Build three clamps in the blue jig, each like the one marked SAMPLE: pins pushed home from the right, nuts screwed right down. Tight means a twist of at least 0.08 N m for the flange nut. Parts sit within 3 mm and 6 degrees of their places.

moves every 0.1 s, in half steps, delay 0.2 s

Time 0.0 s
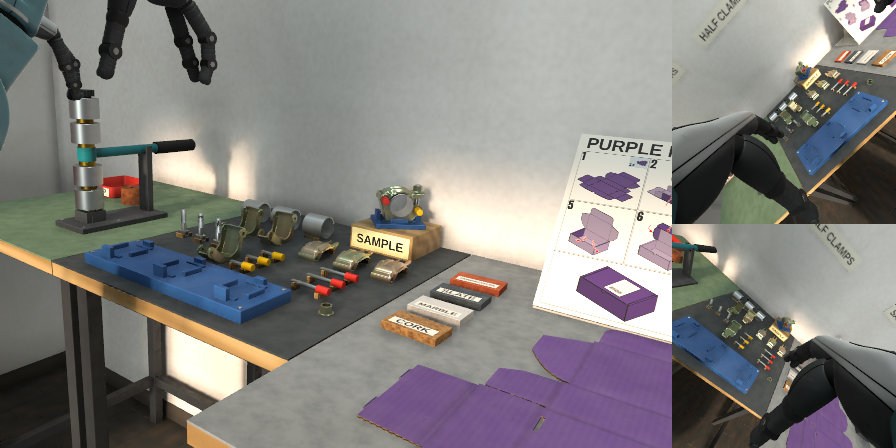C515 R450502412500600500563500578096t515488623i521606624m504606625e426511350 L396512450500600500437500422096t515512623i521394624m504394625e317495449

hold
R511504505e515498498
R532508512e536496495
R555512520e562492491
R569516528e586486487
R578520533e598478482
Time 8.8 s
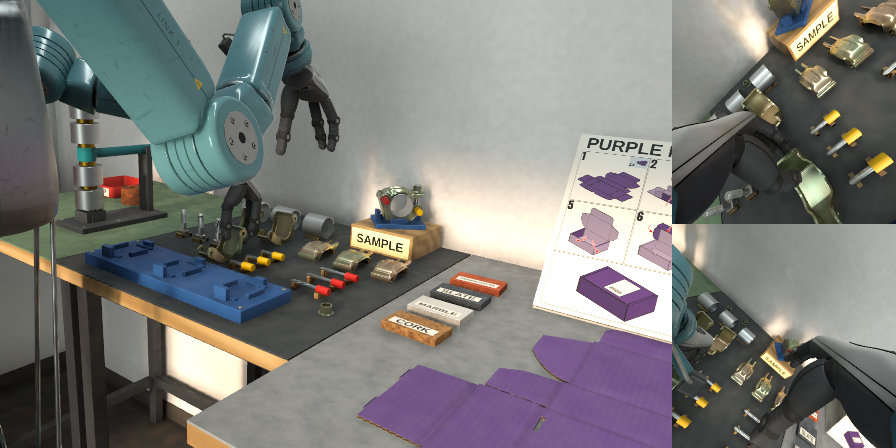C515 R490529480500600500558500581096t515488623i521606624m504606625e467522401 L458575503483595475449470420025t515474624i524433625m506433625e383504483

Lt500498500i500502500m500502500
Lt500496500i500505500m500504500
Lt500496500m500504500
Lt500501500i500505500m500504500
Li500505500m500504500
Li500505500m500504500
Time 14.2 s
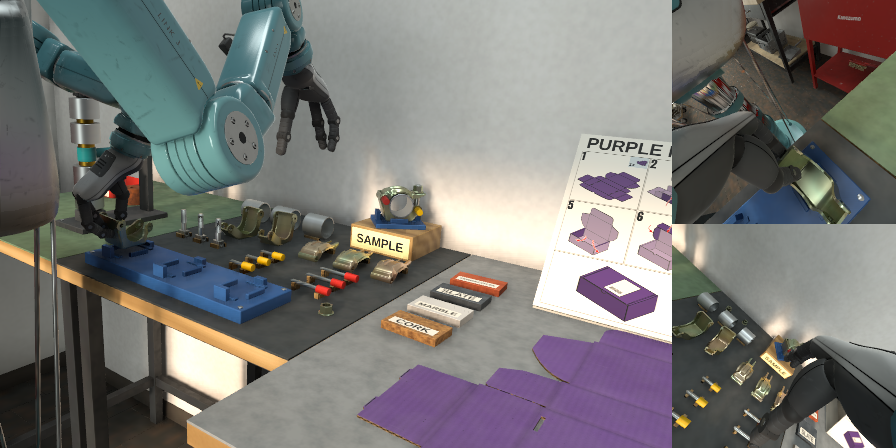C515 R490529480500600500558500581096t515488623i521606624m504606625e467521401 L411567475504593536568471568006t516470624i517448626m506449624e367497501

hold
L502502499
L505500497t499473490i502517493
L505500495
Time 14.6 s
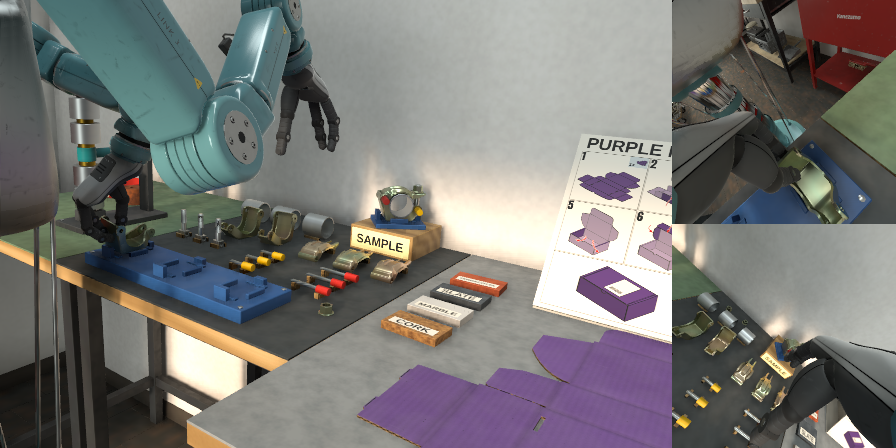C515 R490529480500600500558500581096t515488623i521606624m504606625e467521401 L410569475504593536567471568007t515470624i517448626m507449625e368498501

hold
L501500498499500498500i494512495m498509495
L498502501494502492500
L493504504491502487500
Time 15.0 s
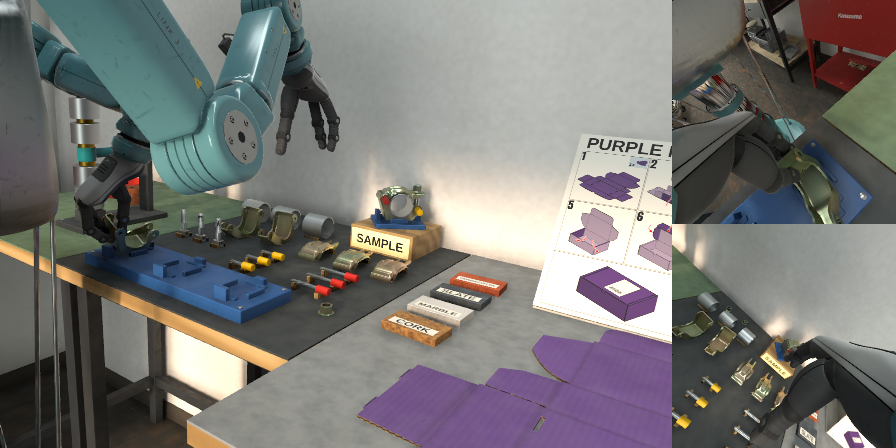C515 R490529480500600500558500581096t515488623i521606624m504606625e467521401 L411569475504593536567471568006t514471624i528451625m507448626e369498500

L493506504489500485500t501473490i494513494m499511494
L493506502489500487500
L496508501
L500508500
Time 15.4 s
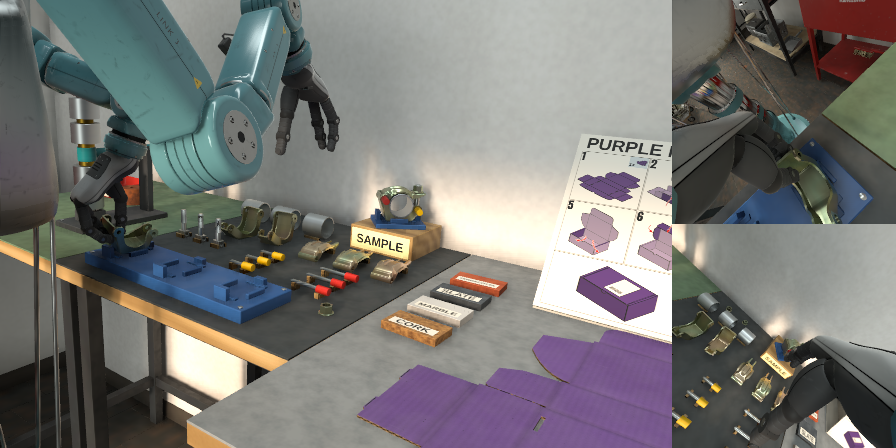C515 R490529480500600500558500581096t515488623i521606624m504606625e467521401 L410569475511594532565469570007t513470624i525449626m505447625e363498503

L501508498
L501508498501502502500t503473490i497515493
hold
hold
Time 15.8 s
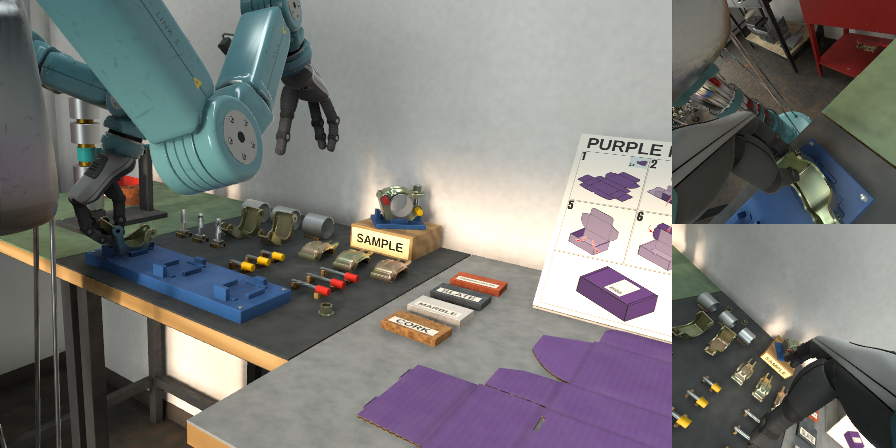C515 R490529480500600500558500581096t515488623i521606624m504606625e467521401 L410570476514595529564469570007t513470624i523449626m505448625e360498504

hold
hold
L500498500
L500488500
L500482500
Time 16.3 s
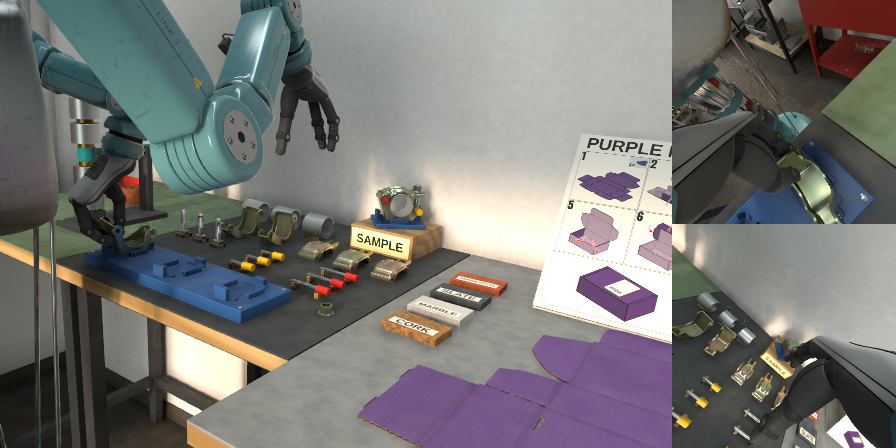C515 R490529480500600500558500581096t515488623i521606624m504606625e467521401 L410570476513595530565469570007t515471624i526449626m505448625e361498504

L500480500
L500486500
hold
hold
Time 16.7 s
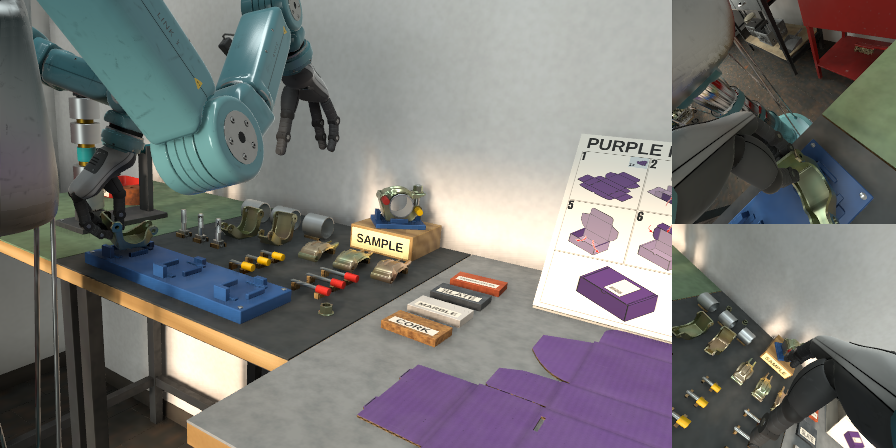C515 R490529480500600500558500581096t515488623i521606624m504606625e467521401 L410567475513595529565469570007t513470624i526450625m505447626e361497504

Lt505473490i494515494
hold
L502500499497486495500
L504502499489464487500
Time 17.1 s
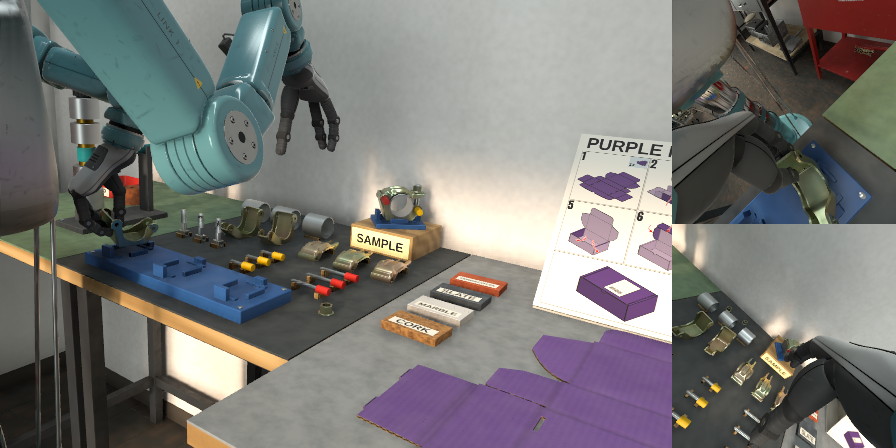C515 R490529480500600500558500581096t515488623i521606624m504606625e467521401 L410566476513595529565470570007t513470624i524449626m505447626e361497505

L502506499487462486500
L500508500
L502508501499494498500
L502510501
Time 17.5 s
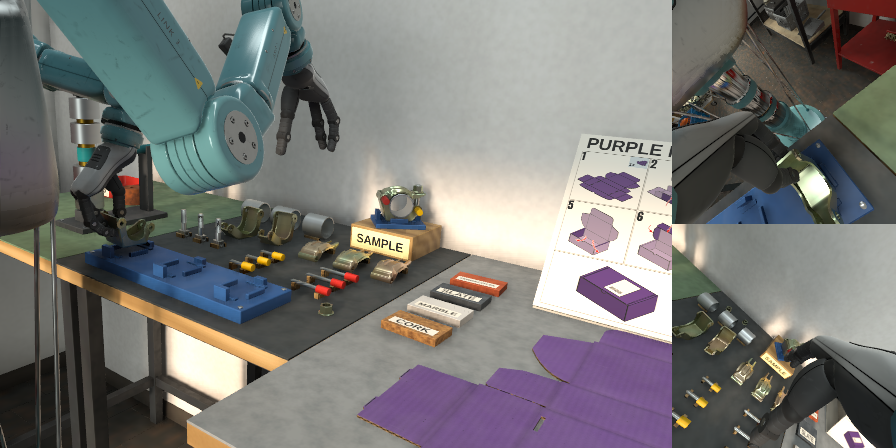C515 R490529480500600500558500581096t515488623i521606624m504606625e467521401 L410567475514596526549470582007t513471624i519449626m505448625e355498506

L500508500
L501504498
hold
L505500495
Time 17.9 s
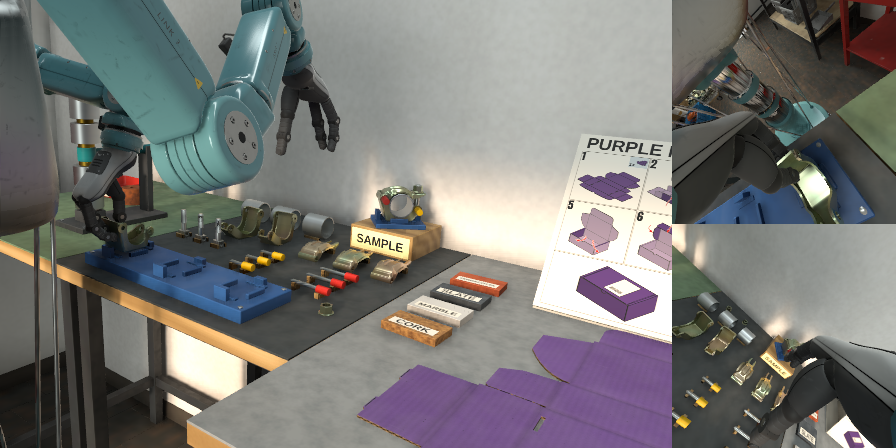C515 R490529480500600500558500581096t515488623i521606624m504606625e467521401 L411569475514596526546471584007t513471624i519449626m505448625e355499505

hold
L502500499498500499500
L500500500495500495500
L495502503492500490500
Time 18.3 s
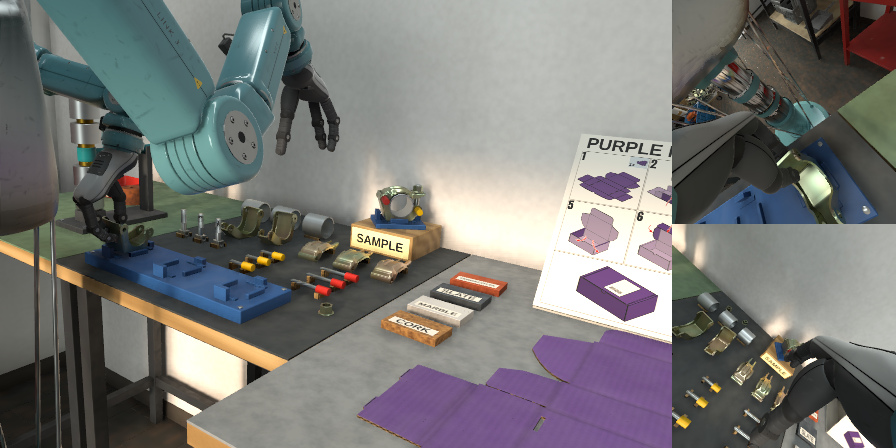C515 R490529480500600500558500581096t515488623i521606624m504606625e467521401 L411569475514596526546470584007t513471624i519449626m505448625e356500505

L493504504491500485500
L492504506489500485500
L495506505492500490500
L497508503
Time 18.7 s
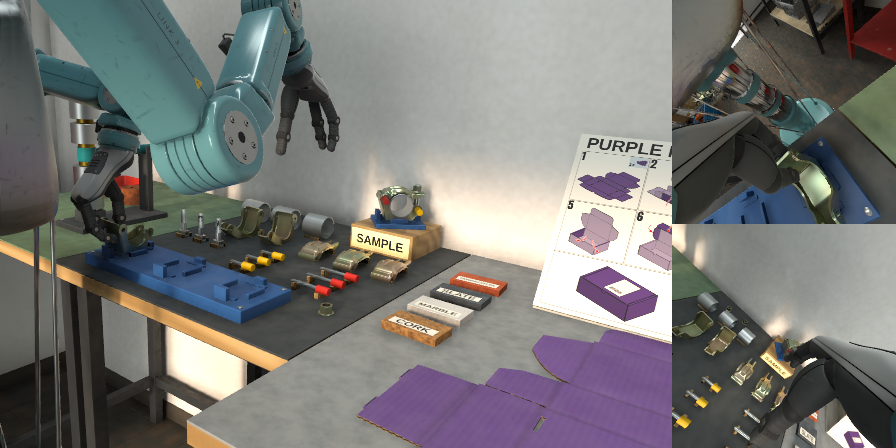C515 R490529480500600500558500581096t515488623i521606624m504606625e467521401 L411569475519596522545471585007t513471624i519449626m505448625e351500506

hold
L499506502501500502500i500514494
hold
hold
